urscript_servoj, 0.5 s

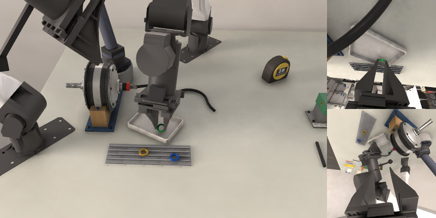R joints 35 -45 115 74 67 -41, 166 -176 215, 21 63 -75, -98 16 -14, 42. L joints 63 24 98 37 90 2, 246 -71 24, 16 -33 -93, 87 48 -2, 19. Camera 586 -431 491, -52 56 -65, 73 68 0
servoj([0.6092, -0.7768, 2.0055, 1.2979, 1.1645, -0.7191]) # right
rq_move(113) # right
servoj([1.0992, 0.4185, 1.7088, 0.6422, 1.5626, 0.0404]) # left
rq_move(191) # left

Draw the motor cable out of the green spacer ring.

servoj([1.0994, 0.4217, 1.7182, 0.6228, 1.5626, 0.0404]) # left
rq_move(150) # left
